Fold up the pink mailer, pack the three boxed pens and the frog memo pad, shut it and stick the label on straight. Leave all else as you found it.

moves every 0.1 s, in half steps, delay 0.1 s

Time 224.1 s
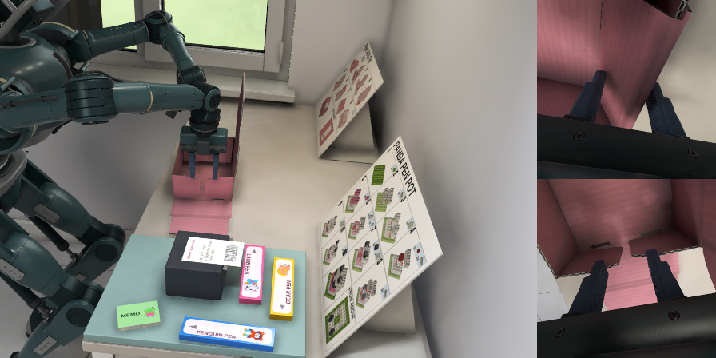C531 R470672538501600502600499500045e423599482 L473682594531595499499502600045e425612661

L511522507501500471500
L512510511499500472484
L507504512501500483500e495496510
L504502514503500493472
L503502512
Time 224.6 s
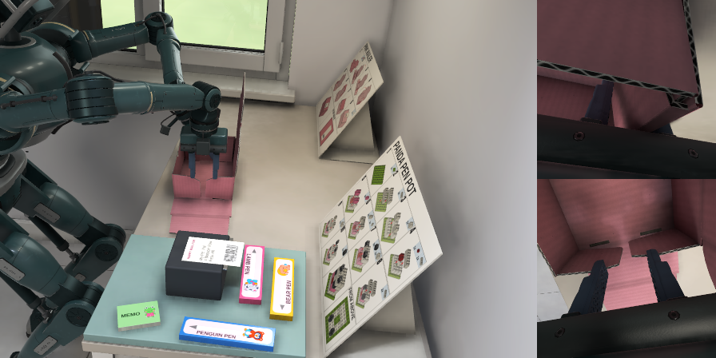C531 R470672538501600502600499500045e423599482 L474685595553585500500501600026e425613662

hold
L502504499
hold
hold
L503518498501500502510
L503532498
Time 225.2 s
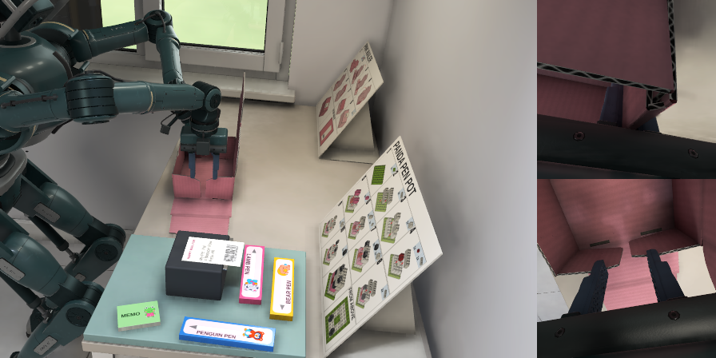C531 R470672538501600502600499500045e423599482 L475685597554584501499499600008e424612663

L503546498
L503548501
L503548501
L504546502502500499491
hold
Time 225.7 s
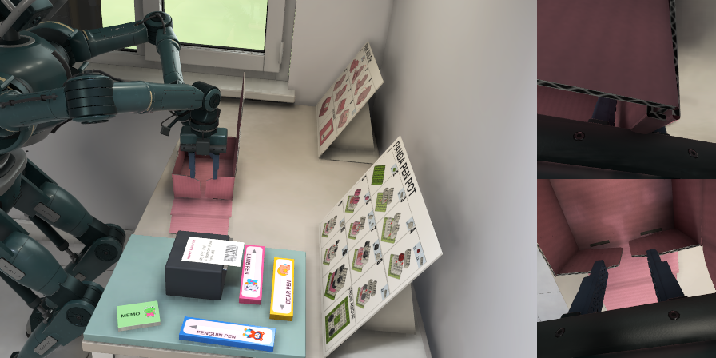C531 R470672538502600502600498500045e423599482 L474687596552586500499500600019e425613663

L507544503
hold
hold
R491498496497500511500 L507540500501500494489
R480474491497494514460 L507534500
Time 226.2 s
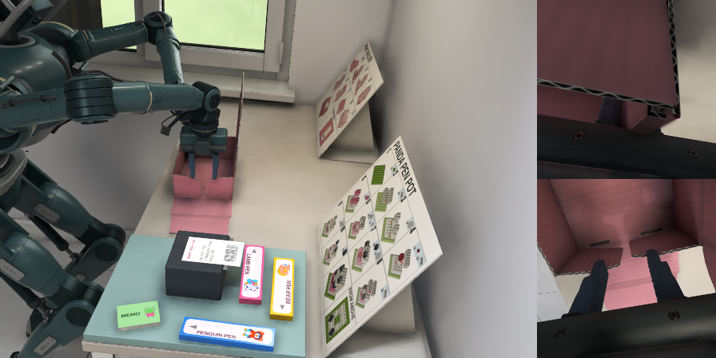C531 R470672538501600502600499500044e423599482 L474687597551586501499499600011e425613663

R476450473500464504460 L507530500
R478442450503432493460e457478442 L507526500
R490470431502416492500e457494435
R503502425501414497500e469516444
R511520420500414500500e477530448
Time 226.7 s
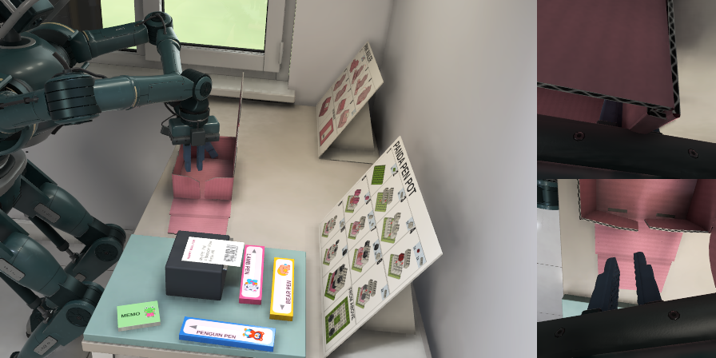C531 R464663529500600501592500539014e416596473 L474687596551586501499499600009e425613663

R513524419500414500500e474530450
R511524420502412499500e474530455
R512526422502414499500e475530459
R518540430499430498500
R524556440499446498500
